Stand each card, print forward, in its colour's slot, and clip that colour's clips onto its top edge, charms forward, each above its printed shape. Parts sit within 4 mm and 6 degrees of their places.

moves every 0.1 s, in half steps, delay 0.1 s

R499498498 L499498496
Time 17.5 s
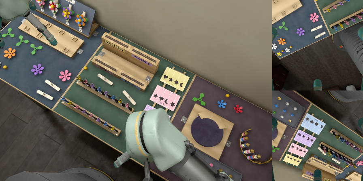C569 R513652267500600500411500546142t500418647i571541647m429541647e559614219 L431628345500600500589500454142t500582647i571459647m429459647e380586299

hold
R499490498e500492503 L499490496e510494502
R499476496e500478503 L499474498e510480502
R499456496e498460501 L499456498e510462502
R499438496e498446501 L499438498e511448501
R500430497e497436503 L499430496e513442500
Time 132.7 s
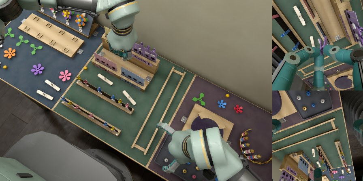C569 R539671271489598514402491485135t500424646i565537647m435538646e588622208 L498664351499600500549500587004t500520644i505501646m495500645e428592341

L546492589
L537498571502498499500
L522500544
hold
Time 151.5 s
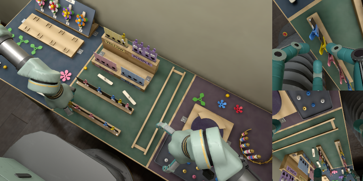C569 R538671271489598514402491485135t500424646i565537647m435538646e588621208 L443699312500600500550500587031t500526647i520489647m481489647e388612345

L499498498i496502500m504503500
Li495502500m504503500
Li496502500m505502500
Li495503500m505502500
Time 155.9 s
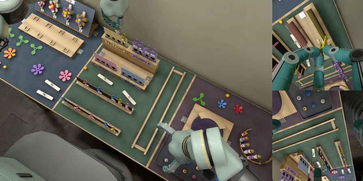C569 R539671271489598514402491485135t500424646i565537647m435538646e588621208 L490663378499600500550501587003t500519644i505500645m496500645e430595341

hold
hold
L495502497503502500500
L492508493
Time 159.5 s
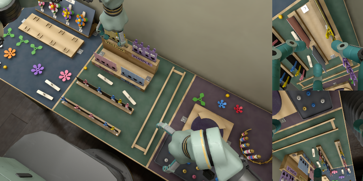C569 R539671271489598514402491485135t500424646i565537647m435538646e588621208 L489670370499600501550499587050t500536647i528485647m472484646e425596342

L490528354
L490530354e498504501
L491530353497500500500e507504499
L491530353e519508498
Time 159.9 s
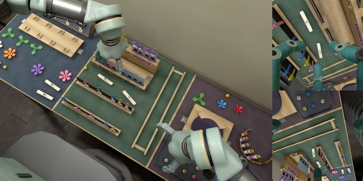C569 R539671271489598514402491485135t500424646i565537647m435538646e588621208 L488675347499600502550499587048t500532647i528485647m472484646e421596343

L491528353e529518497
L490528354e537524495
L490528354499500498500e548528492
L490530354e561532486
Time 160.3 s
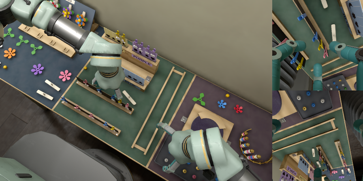C569 R539671271489598514402491485135t500424646i565537647m435538646e588621208 L487680320499600501550500587048t500532647i528485647m472484646e424598343

L490530354e570532482
L491532358
L490550379
L493566405
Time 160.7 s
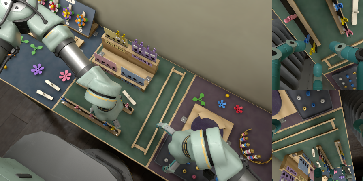C569 R539671271489598514402491485135t500424646i565537647m435538646e588621208 L486686296500600501550499587048t500532647i528485647m472484646e436602340

L493572444
L496564473
L497540493
L496520498
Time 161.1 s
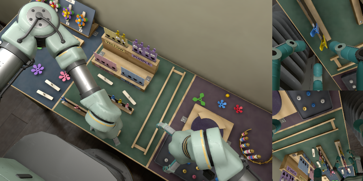C569 R539671271489598514402491485135t500424646i565537647m435538646e588621208 L486697287500600501550500587048t500532647i528485647m472484646e445612337

L497504500
hold
hold
hold
hold
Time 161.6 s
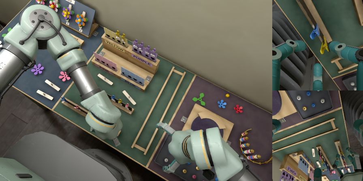C569 R539671271489598514402491485135t500424646i565537647m435538646e588621208 L486699286500600500550500587048t500532647i528485647m472484646e445614337

L498498501
hold
L498498501
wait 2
Lt500495500i495502500m504502500
L496496501
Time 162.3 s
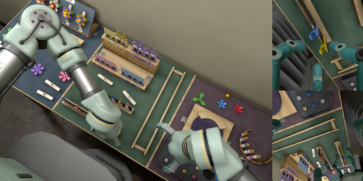C569 R539671271489598514402491485135t500424646i565537647m435538646e588621208 L486699287500600500550500587048t500532647i528485647m472484646e445614337

Lt500495500i495502500m504502500
Lt500495500i495503500m504502500
L497498500t500495500i495503500m504502500
Lt500499500i495503500m504502500
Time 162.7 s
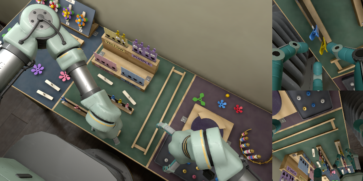C569 R539671271489598514402491485135t500424646i565537647m435538646e588621208 L486699287500600500550500587037t500526647i523487647m476487646e444614337

Lt500501500i495503500m504502500
Li495503500m504502500
Li495503500m504502500
Li495503500m504502500
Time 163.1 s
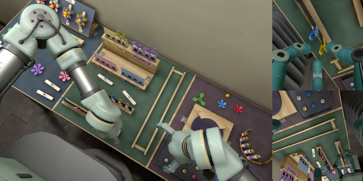C569 R539671271489598514402491485135t500424646i565537647m435538646e588621208 L486699287500600500550500587030t500526647i518490647m480489646e444614337

Li495503500m504502500
Li495503500m504502500
Li495503500m504502500
Li495503500m504503500
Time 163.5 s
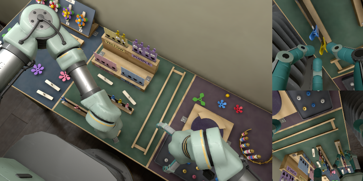C569 R539671271489598514402491485135t500424646i565537647m435538646e588621208 L486699287500600500550500587021t500526647i511493647m485491647e444614337

Li495503500m504503500
Li495503500m504503500
Li496502499m505502500
Lm505502500
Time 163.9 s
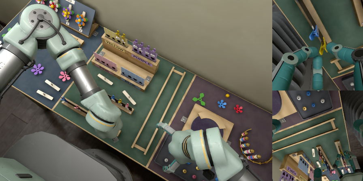C569 R539671271489598514402491485135t500424646i565537647m435538646e588621208 L486699287500600500550500587015t500526647i507496647m489494647e444614337

Lm505503500
Lt500494498i493504496m507503496
Lt500483493i480511486m519511486
Lt500474487i469517473m529516474
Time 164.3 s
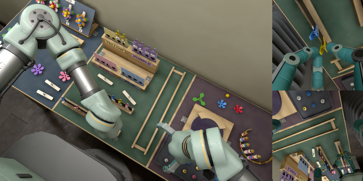C569 R539671271489598514402491485135t500424646i565537647m435538646e588621208 L486699287500600500550500587010t500526647i505498647m493496648e444614337

Lt500473485i467517468m531516471
Lt500474486i467517469
Lm530515473
hold
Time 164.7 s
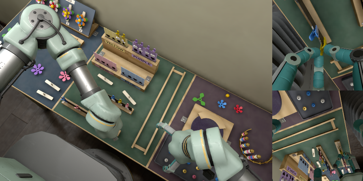C569 R539671271489598514402491485135t500424646i565537647m435538646e588621208 L486699287500600500550500587004t500521645i504500646m494499645e444614337

hold
hold
hold
L497498497
hold
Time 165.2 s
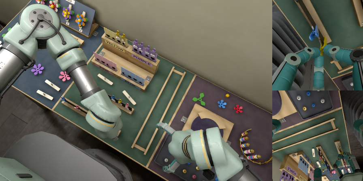C569 R539671271489598514402491485135t500424646i565537647m435538646e588621208 L486699287500600500550500587004t500520645i503500646m494499645e444614337

hold
L496478498
L496454498
L496418501
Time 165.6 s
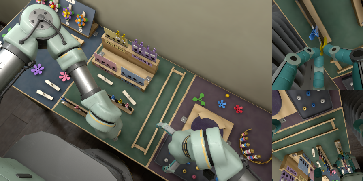C569 R539671271489598514402491485135t500424646i565537647m435538646e588621208 L486699287500600500550500587004t500520645i503500646m494499645e445614337

L496396511
L492400545i468517470
L489416581
L485440615
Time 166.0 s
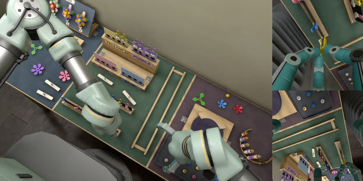C569 R539671271489598514402491485135t500424646i565537647m435538646e588621208 L486684289500600501550499587004t500520645i503500646m494499645e441604338

L485454631
L483464638
L483466638e419470514
L483466638e432472509
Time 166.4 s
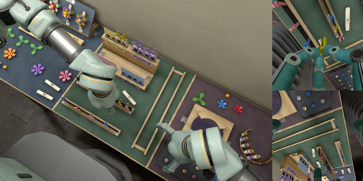C569 R538671271489598514402491485135t500424646i565537647m435538646e588621208 L484676309500600500550500587004t500520645i503500646m494499645e425596342

L484466636
L484466636
L483468638501500502500
L483466638
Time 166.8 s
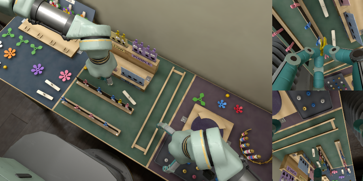C569 R539671271489598514402491485135t500424646i565537647m435538646e588621208 L481671328500600500550500587004t500520645i503500646m494499645e414592343

L483468638
L484466636
L487468634
L501476628
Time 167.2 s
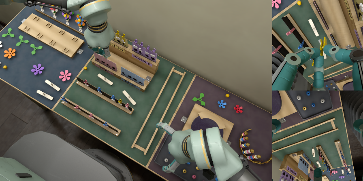C569 R539671271489598514402491485135t500424646i565537647m435538646e588621208 L478666354499600500550501587004t500520645i503500646m494499645e411590343

L517484620
L528494598
L530498576
L521500545
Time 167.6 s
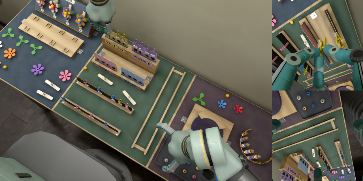C569 R538671271489598514402491485135t500424646i565537647m435538646e588621208 L479663372499600500550501587004t500520645i503500646m494499645e418592343

hold
hold
hold
hold
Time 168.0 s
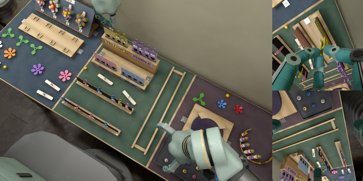C569 R539671271489598514402491485135t500424646i565537647m435538646e588621208 L483663381499600500550500587004t500520645i503500646m494499645e424594342

hold
L499502498501500502500
L499508498503500503500
L499520498
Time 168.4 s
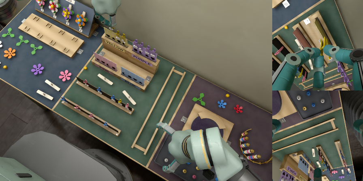C569 R539671271489598514402491485135t500424646i565537647m435538646e588621208 L483663381499600501550500587004t500520645i503500646m494499645e424594342

L499530498
L497538497501500502500
L499540498
L496538498
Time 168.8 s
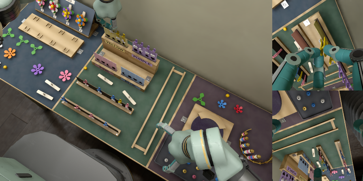C569 R539671271489598514402491485135t500424646i565537647m435538646e588621208 L483668381498600501550500587004t500520645i503500646m494499645e425596342

L496532498
L496522498
L497514497
L497506497
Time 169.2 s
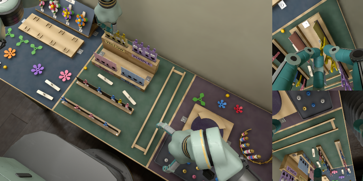C569 R539671271489598514402491485135t500424646i565537647m435538646e588621208 L483674381497600502550500587004t500520645i503500646m494499645e425600343

hold
hold
hold
L498498501t500488494i482509487m517508488
L500498503t500501500i499500500m501500500
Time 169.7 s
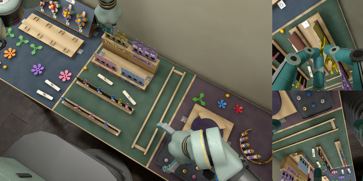C569 R539671271489598514402491485135t500424646i565537647m435538646e588621208 L483675381497600502550500587004t500520645i503500646m494499645e425600343

Lt500501500i501500500m499500500
Lt500501500i502500500m498500500
Lt500502499i503499499m498499499
Lt500507500i510494499m491494500
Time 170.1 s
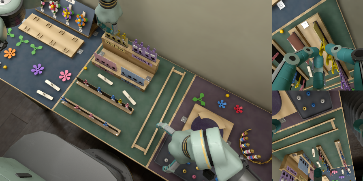C569 R539671271489598514402491485135t500424646i565537647m435538646e588621208 L483675381497600502550500587010t500524646i506498647m491498646e426601343

L496494498t500517500i525485498m482488500
L497488497t500514501i522487500
L497470493t500507501i514491501m488492501
L499458483t500498501
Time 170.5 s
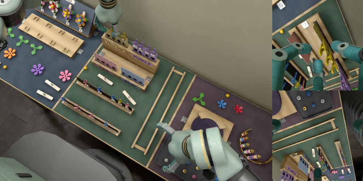C569 R539671271489598514402491485135t500424646i565537647m435538646e588621208 L483674381497600502550500587043t500538646i523487646m478489646e426600343

L502470449t500494500m498498500
L506496413499500498500t500493500
L511520383i499500500
L512532372t500498500
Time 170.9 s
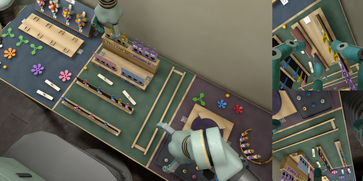C569 R539671271489598514402491485135t500424646i565537647m435538646e588621208 L484670377497600502550500587049t500535646i528484647m473485647e423596343

L512534369499500498500
L511536370
L511534370497500497500
L512536369
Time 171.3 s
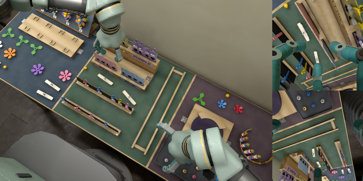C569 R539671271489598514402491485135t500424646i565537647m435538646e588621208 L487676354498600502550500587047t500532646i527484647m473485646e421597343

L512534369
L512536369499500498500
L512536372
L510540376499500498500
